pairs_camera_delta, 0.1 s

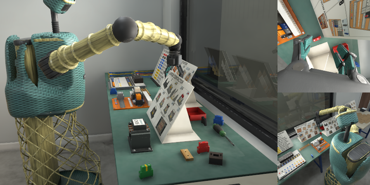R 221 -89 1641, 2 96 28, 87 12 -48, 78. Base. Camera 565, -3 -96 -27

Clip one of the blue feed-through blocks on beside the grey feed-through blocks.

position x=+41 y=+11 z=-32 rotation rx=-0.5 ry=+4.9 rz=+1.1 | base forward=+0 left=+0 turn_left=+0.0
